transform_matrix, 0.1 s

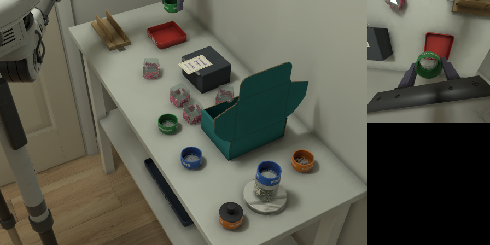R 860 81 959, -1 -1 -100, -2 100 -1, 58. Base. Camera -180 -947 1827, 52 49 -70, 68 -73 -1
matrix: -1.000 -0.021 -0.006 0.860 -0.021 1.000 -0.007 0.081 0.006 -0.007 -1.000 0.959; gripper: 0.058
base: 0.000 0.000 0.000

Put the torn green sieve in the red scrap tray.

matrix: -1.000 -0.029 0.001 0.874 -0.029 1.000 -0.001 0.106 -0.001 -0.001 -1.000 0.916; gripper: 0.053
